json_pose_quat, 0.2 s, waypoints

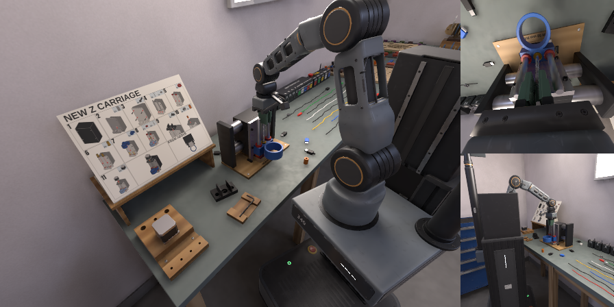R 77 -414 202, 0 -1 -100, 94 33 0, 9. Base. Camera 509 241 637, -30 -74 -61, -90 43 -8
{"arm": {"position": [0.077, -0.414, 0.202], "rotation": [0.003, 0.579, 0.815, -0.004], "gripper": 0.009}, "base": [0.000, 0.000, 0.000]}

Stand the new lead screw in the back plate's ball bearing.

{"arm": {"position": [0.078, -0.415, 0.202], "rotation": [0.002, 0.579, 0.815, -0.004], "gripper": 0.015}}
